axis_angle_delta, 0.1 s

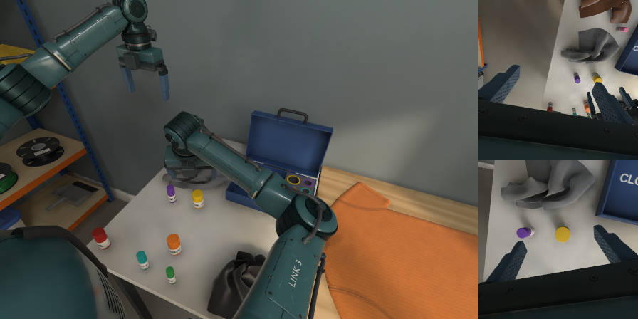R 492 36 139, 31 13 -94, 41 -91 1, 102. L 595 229 309, 0 0 -100, 0 -100 0, 110. Base. Camera 78 -235 605, 73 24 -64, 35 -93 5

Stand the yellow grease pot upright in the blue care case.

right position: 0.0 -0.1 -0.8; rotation: 0.54 -0.76 -0.36 0.1; gripper: 6.7
left position: 0.0 0.0 0.0
base: 0.0 0.0 0.0
